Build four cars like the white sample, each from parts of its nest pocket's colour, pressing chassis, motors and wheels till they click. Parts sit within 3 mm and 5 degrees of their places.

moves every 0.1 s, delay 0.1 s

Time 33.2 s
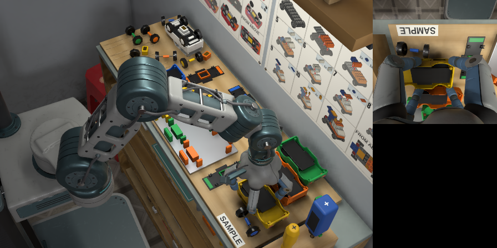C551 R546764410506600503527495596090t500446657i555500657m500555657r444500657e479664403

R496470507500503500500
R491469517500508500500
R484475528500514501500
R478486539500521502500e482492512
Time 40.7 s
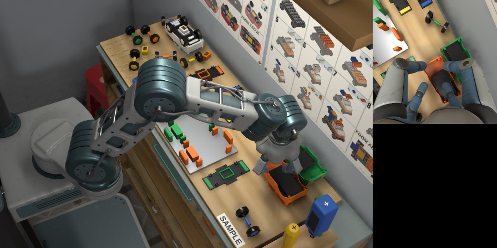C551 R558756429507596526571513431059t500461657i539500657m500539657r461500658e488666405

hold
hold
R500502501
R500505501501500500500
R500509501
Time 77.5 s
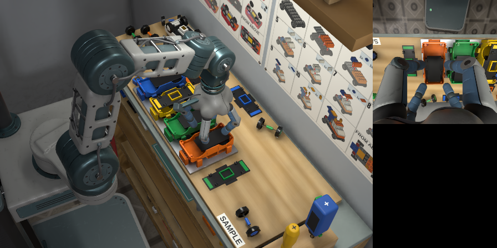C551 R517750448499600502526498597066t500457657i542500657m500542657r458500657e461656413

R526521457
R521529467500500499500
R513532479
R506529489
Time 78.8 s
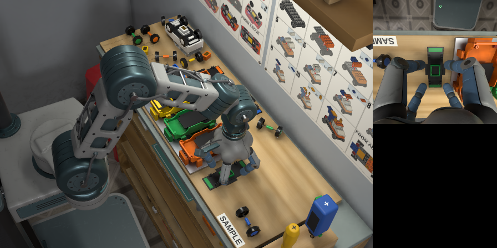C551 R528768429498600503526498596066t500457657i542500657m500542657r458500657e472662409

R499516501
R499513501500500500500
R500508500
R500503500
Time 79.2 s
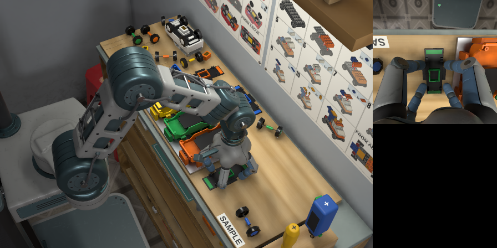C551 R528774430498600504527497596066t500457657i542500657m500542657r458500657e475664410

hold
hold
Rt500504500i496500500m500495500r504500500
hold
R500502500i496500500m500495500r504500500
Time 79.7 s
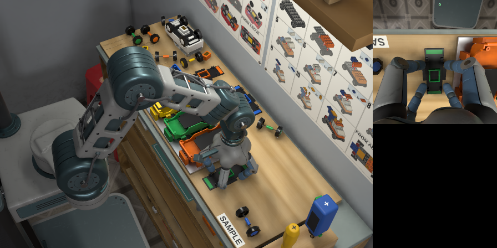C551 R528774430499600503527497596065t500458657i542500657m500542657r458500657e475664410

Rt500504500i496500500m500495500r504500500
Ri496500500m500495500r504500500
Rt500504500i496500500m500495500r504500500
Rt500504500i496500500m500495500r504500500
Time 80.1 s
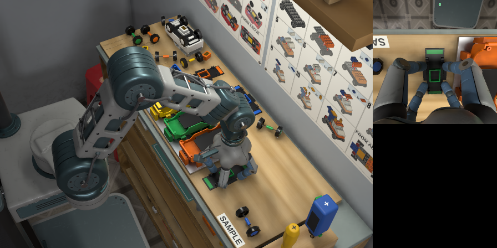C551 R528774430499600503527497596054t500462657i537500657m500535657r462500657e475664410

Ri496500500m500495500r504500500
Rt500504500i496500500m500500499r504500500
Rt500501500i501500500m500500499r499500500
Rt500502500i495500499m500494498r505500499
Rt500505498i492500497m500490497r508500497
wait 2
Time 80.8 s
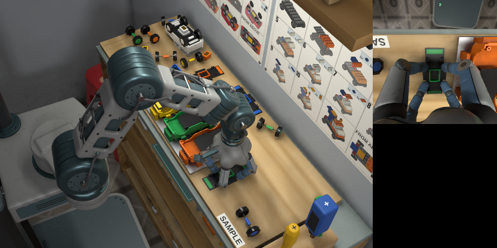C551 R528774430499600503527497596050t500465657i534500657m500533657r464500657e475664410

Rr508500498
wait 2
R499499501
R499493501
R500480501
R499468501
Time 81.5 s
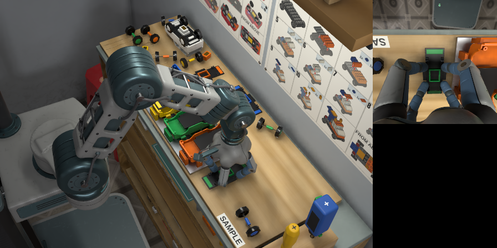C551 R528772430498600503527497596050t500465657i534500657m500533657r464500657e475664410

R496461506
R492459513
R485467525
R478478535
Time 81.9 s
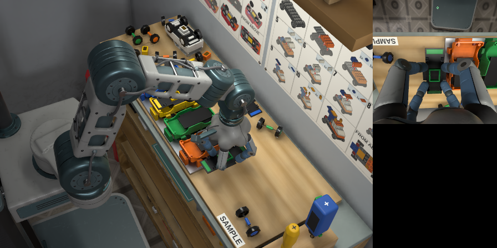C551 R526755434499600504527497596050t500465657i534500657m500533657r464500657e467659409

R472490544
R469497548
R469500549
R470500547
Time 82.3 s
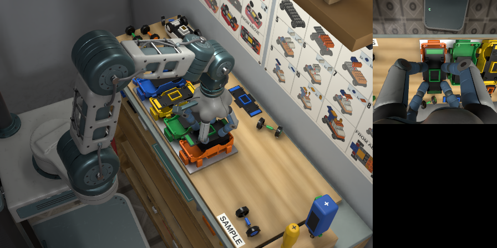C551 R514751453499600503527497596050t500465657i534500657m500533657r464500657e461656413

R474500540
R480500531
R489503518
R495505509e503503504
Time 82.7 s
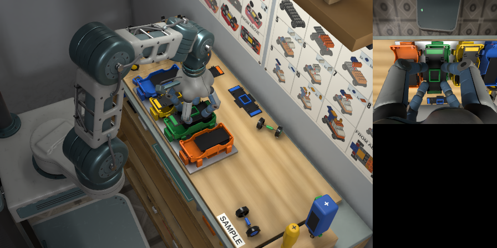C551 R504752468499600503527497596050t500465657i534500657m500533657r464500657e460655418

R498507503e503504502
R499506500e501502502
R500504500e501502502
Re500502500
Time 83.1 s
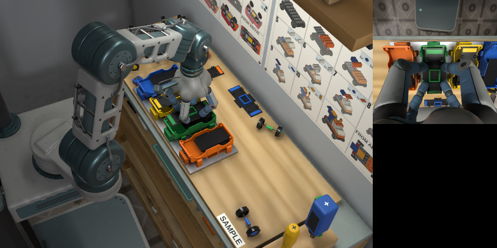C551 R503754469498600503527497596050t500465657i534500657m500533657r464500657e461656420

hold
hold
R501503500499499501500
R501505500
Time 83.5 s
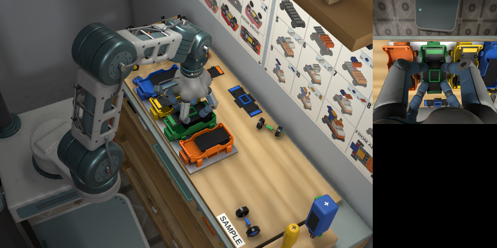C551 R503754469498600503527497596050t500465657i534500657m500533657r464500657e461657420

R501507500
R500508499
R500507500
R500507500
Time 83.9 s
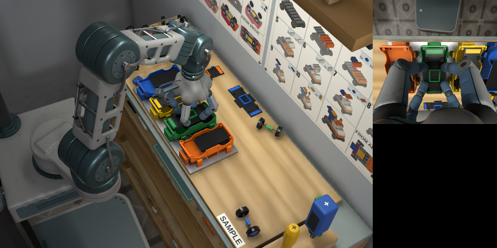C551 R503758469497600503526498597050t500465657i534500657m500533657r464500657e462657421

R500509500
R500511500
R500514500
R500517500
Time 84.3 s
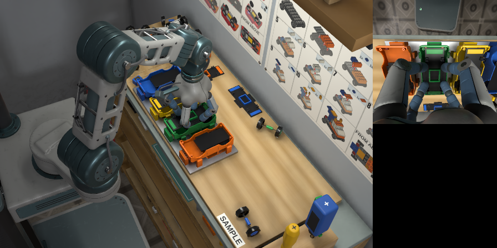C551 R503759470498600503526498596049t500465656i534500657m500533657r464500657e463657422

R500518499
hold
hold
R500515500
R500507500
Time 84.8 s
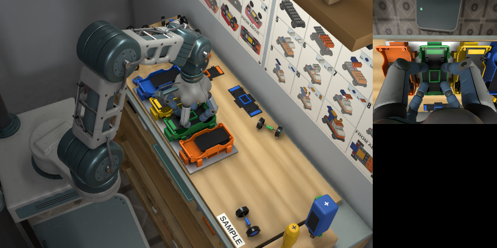C551 R503760469499600502526498596049t500465656i534500657m500533657r465500657e463658423

R500499499
R500495499
R500494500
R500495501
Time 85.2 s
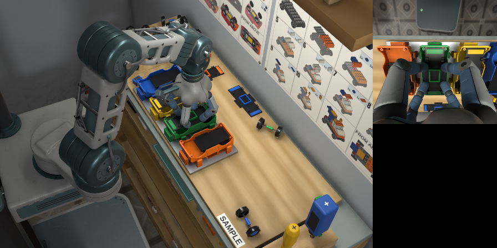C551 R503759469498600502526499596049t500465657i534500657m500533657r464500657e463657422

hold
hold
hold
hold
R500504500t500504499i493500498m500492498r507500498
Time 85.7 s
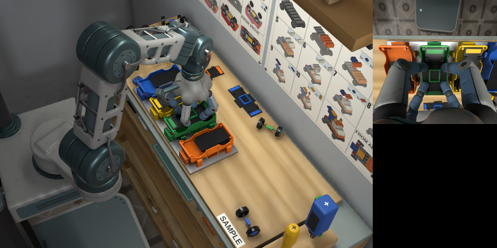C551 R503758470497600503526498596049t500465657i534500657m500533657r465500657e462657421

R499506500t500501500i497500499m500497499r503500499
R500505500t500499501i502500500m500503500r499500500
R500500500t500498501i503500500m500505500r498500500
R500496500i504500500m500505500
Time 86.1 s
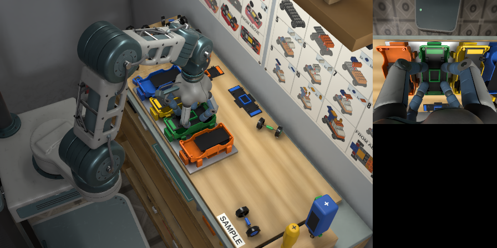C551 R503759470497600503526498596051t500465657i535500657m500534657r464500657e463657422

R500490500t500494500i507500500m500507500r493500500
R500481503t500494500m500506500
R501476508499500500500
R504481519
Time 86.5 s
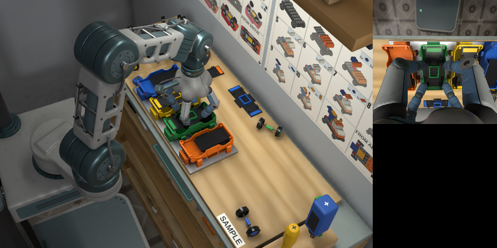C551 R503753470498600503526498596064t500458658i541500657m500541657r458500657e462657421

R507490532499501500500
R510497546
R512500555499502499500
R512501560
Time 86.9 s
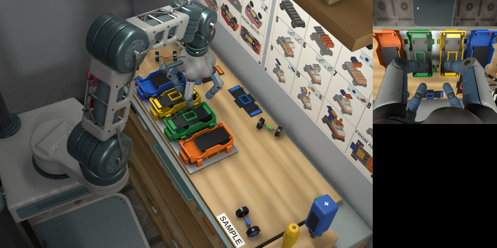C551 R506749486498600501527500596066t500457658i542500657m500543657r457500657e466658429

R512501561500502499500
R512505561500502499500e519518548
R511511558500502498500e517522549
R510522550
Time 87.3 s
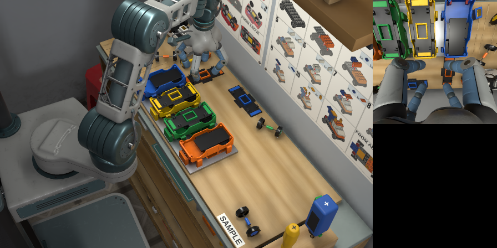C551 R511751511498600500530501595066t500457658i542500657m500543657r457500657e475664450

R508530540
R505533525501501499500
R503530512
R501520503
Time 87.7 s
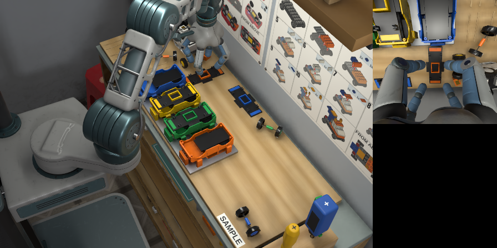C551 R514763526499600500532501595066t500457658i542500657m500543657r457500657e481673466

R501510500
R500504499
R500501499
hold
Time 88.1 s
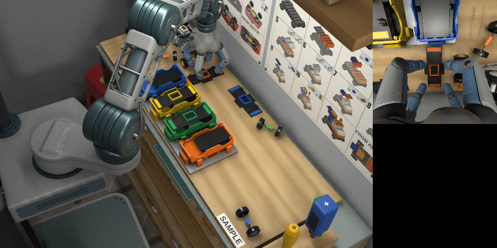C551 R515767526500600500532500595066t500457658i542500657m500543657r457500657e482675468

hold
R500504499
R500509498499499500500
R500514499
R500516500
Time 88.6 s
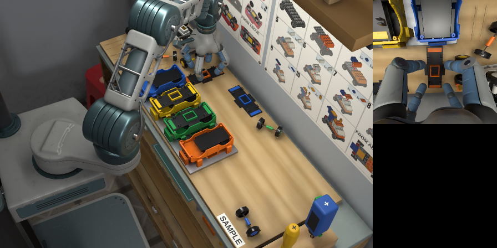C551 R515768526500600500531500595066t500457658i542500657m500543657r457500657e482675468

R500513499
R500508499
R500503500
hold
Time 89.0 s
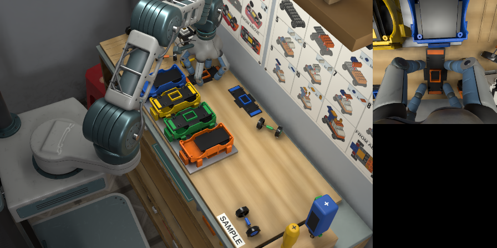C551 R515774526500600499531501595066t500457658i542500657m500542657r457500657e483677470

Rt500505500i496500500m500495500r504500500
hold
Rt500506500i496500500
R500501500t500506499i496500500m500495500r504500500
Ri496500500r504500500
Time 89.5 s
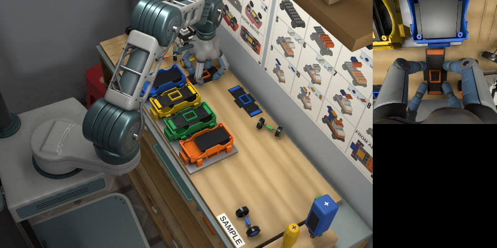C551 R514774526500600500531500595058t500462658i539500657m500539657r461500657e483677470

Rt500505500i496500500m500495500
Ri496500500m500495500r504500500
Rt500499500i496500500m500495500r504500500
Ri501500500m500495500
Rt500503499i497500499m500497499r501500500
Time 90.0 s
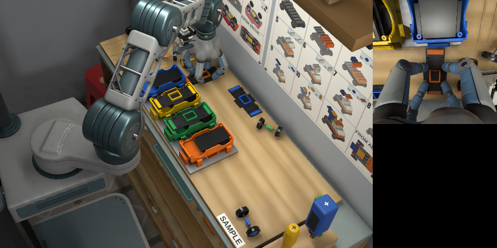C551 R514774526500600500531500595050t500466658i535500658m500535658r465500657e483677470

Rt500506498i493500497m500492497r506500498
Rt500507499i491500498m500491497r507500498
Rt500507498
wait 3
R500498500
R500493499
R500479499
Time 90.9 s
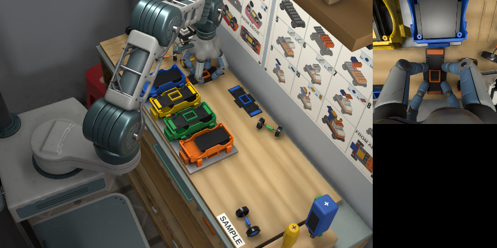C551 R514773526500600499531501595050t500466658i535500658m500535658r465500657e483677470

R500466498
R500459492
R500459483e493486478
R500468468500499500500
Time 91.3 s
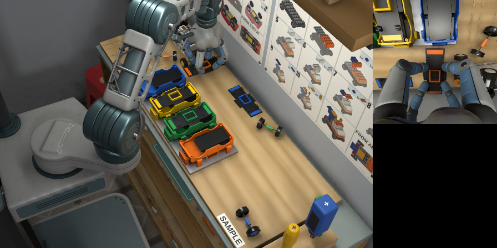C551 R514759523500600500531500595050t500466658i535500658m500535658r465500657e481672465

R500480454
R500491445
R500497440499499501500
R500499438
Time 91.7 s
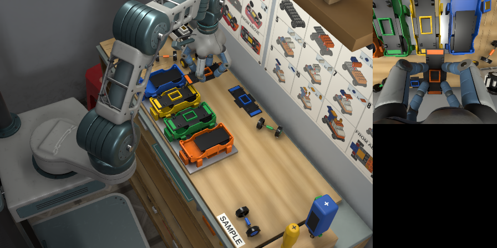C551 R515751504501600500530500595050t500466658i535500658m500535658r465500657e476665449

R499500438500499501500
R499500439500499500500
R500500439
R500499439499499500500
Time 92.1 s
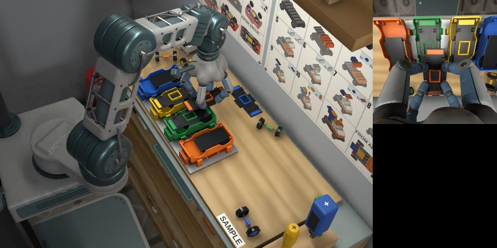C551 R514751477500600500528500596050t500466658i535500658m500535658r465500657e469659431

R500499441
R500500450499499501500
R500501462
R500503477
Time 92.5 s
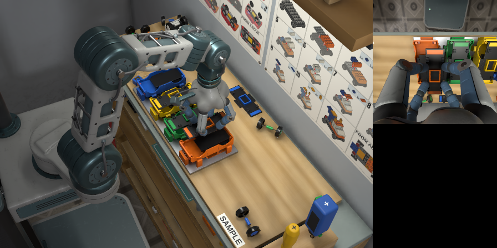C551 R514751454500600500527500596050t500466658i535500658m500534658r465500657e462656416

R500505488500500500500
R501506496
R501507499
hold
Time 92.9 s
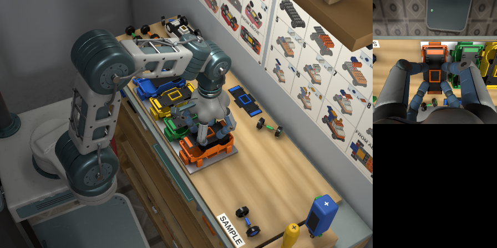C551 R514753449500600500527500596050t500466658i535500658m500534658r465500657e461656414

hold
hold
R500503500
R500505499
R500507499
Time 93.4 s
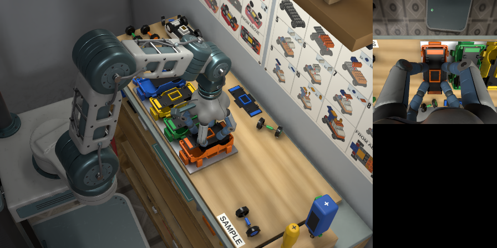C551 R514755449500600500527500596050t500466658i535500658m500534658r465500657e461656414

R500507500
R500507500
R500507500
R500509500
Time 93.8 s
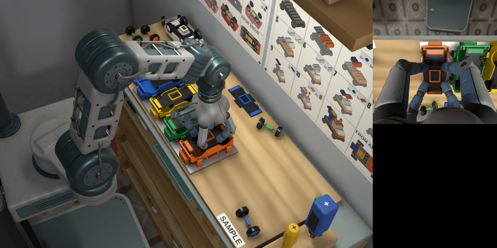C551 R514758449500600500527500596050t500466658i535500658m500534658r465500657e462657415

R500511500
R500514500
R500517500e506507503
R500517500
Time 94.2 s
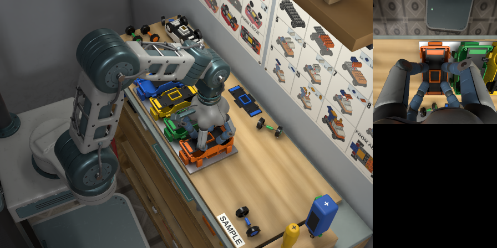C551 R514759449500600500527500596049t500467657i535500657m500534657r466500657e463657415

hold
hold
R500515499
R500507499
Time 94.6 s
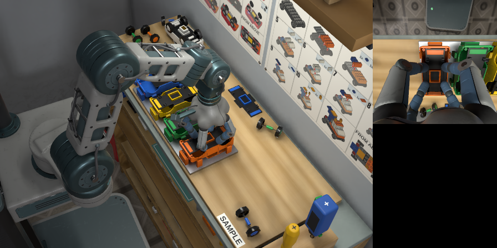C551 R514760449500600500527500596049t500466657i534500657m500534657r466500657e463658415

R500499500
R500495500
R500493500
R500495500
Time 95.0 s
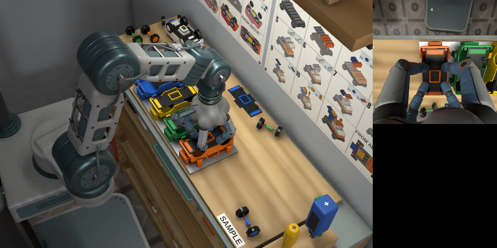C551 R515759449500600500527500596049t500466657i535500658m500534658r466500657e463658415

R500498500
hold
hold
hold
R500504500
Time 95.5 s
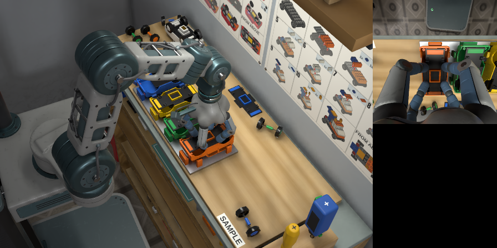C551 R514757449500600500527500596049t500466657i535500658m500534658r466500657e462657414

R500507500i492500497m500492497
Rt500504499i495500498m500495498r504500499
R500501500t500499500i499500499m500500499r500500499
R500495500t500497500i502500500m500503500r497500500
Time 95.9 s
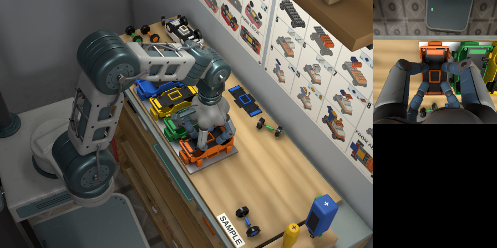C551 R514759449500600500527500596049t500466657i535500657m500534657r466500657e463657415

R500489500t500494500i505500500m500505500r495500500
R501481503m500505500
R503476507
R508481518501500501500i501500500
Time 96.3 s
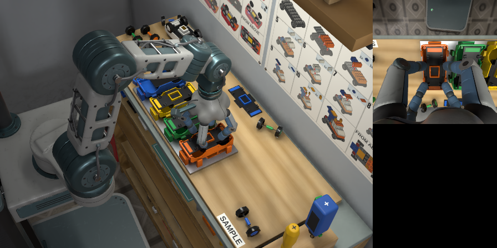C551 R515753450500600500527500596059t500461657i539500657m500539657r461500657e461657414

R513490530502500501500
R519497543503500502500
R523500551503500502500
R525501555504500502500
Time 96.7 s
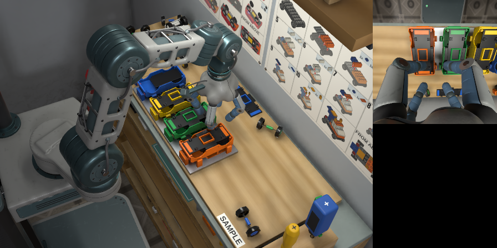C551 R521749464498600503527498596061t500460657i540500657m500540657r461500657e467658420

R525501557504500502500
R525500556504500502500
R524501554504500501500e531521534
R520504545504501501500e525519528
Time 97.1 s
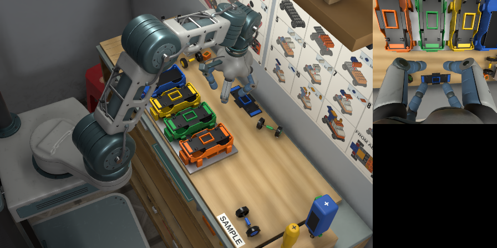C551 R532749488494600508527494596061t500460657i540500657m500540657r461500657e482664435

R515508533
R509518521503500500500
R504527510502500500500
R502531502
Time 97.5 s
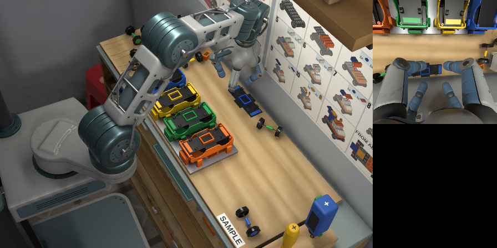C551 R537755501493599511527491596061t500460657i540500657m500540657r461500657e491671446

R501529500
R499520500
R499510499
hold
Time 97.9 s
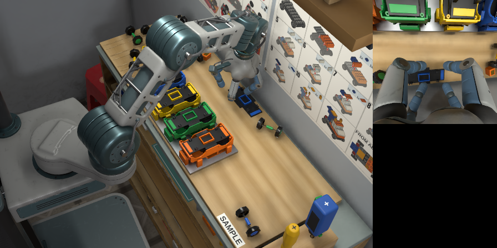C551 R537765502493599512528491596061t500460657i540500657m500540657r461500657e493675448

R500501500
hold
hold
R501502499
R501505499
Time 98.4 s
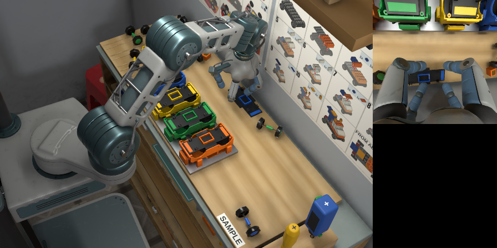C551 R537766502493599512528490596061t500460657i540500657m500540657r461500657e493675448

R501509499
R500512500
R500512500
R500510500
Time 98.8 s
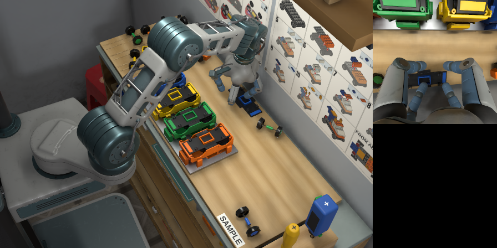C551 R537770501493599512528490596061t500460657i540500657m500540657r461500657e494676449

R500507500
R499505500
R498502499
R496501498
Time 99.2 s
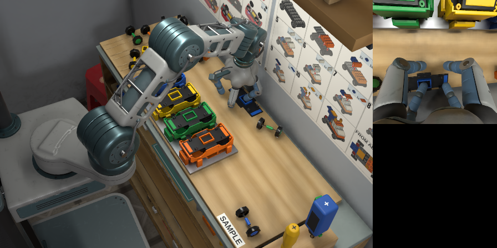C551 R538772501494599512528490596061t500460657i540500657m500540657r461500657e495677449

R492501496r500500501
R489501494
R490501495
R493501496
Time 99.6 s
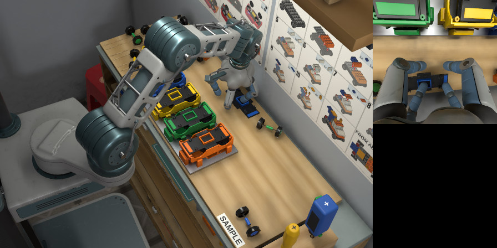C551 R534772500494599512528490596061t500460657i540500657m500540657r461500657e493675448

hold
R499499499
R499495500
R500490500
